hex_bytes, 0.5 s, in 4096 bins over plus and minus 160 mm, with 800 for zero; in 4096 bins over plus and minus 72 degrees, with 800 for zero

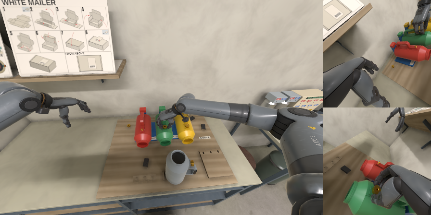R 21 530 426, 0 100 -1, -99 0 14, 23, tips 15 28 123, 25 67 124, 6 67 124, -13 40 62. L -405 387 371, -1 100 0, -35 0 -94, 87, tips 17 5 123, 28 -98 125, 6 -99 125, -17 -99 121. Base. Head -5 41. Camera 724, 0 66 75, 100 0 0

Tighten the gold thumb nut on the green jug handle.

7F47FD7F38077F8215BD780E8128008027EB8018007FA802801800831800800800800800800172800800800800800800800800800800800800800800800800800
